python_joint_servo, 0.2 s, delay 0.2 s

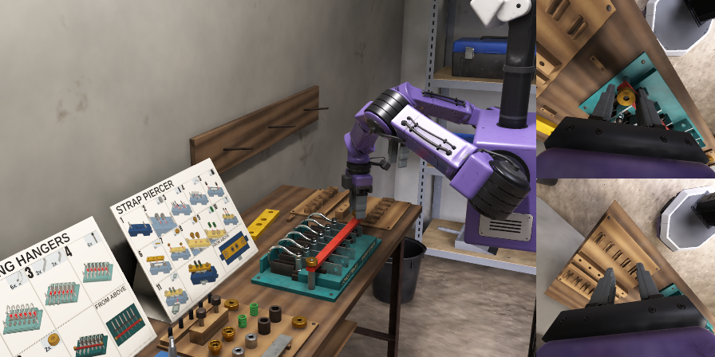R joints 159 100 36 131 -41 -135 36, 365 -379 175, 5 -4 -100, -76 65 -6, 38. L joints 120 -17 53 76 -25 -71 122, 437 -135 86, 0 0 -100, -55 84 0, 38. Torso joints 719. Base. Camera 90 1511 759, 34 -89 -32, -94 -35 -2
right.servo_j([2.774, 1.753, 0.620, 2.282, -0.724, -2.353, 0.629])
right.gripper.move(0.038)
left.servo_j([2.089, -0.297, 0.923, 1.319, -0.436, -1.233, 2.137])
left.gripper.move(0.038)
torso.move(0.719)
base.move(0.000, 0.000, 0.000)

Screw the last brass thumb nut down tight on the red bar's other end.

right.servo_j([2.775, 1.749, 0.618, 2.279, -0.723, -2.350, 0.627])
left.servo_j([2.100, -0.306, 0.911, 1.314, -0.412, -1.228, 2.526])
left.gripper.move(0.027)
torso.move(0.718)
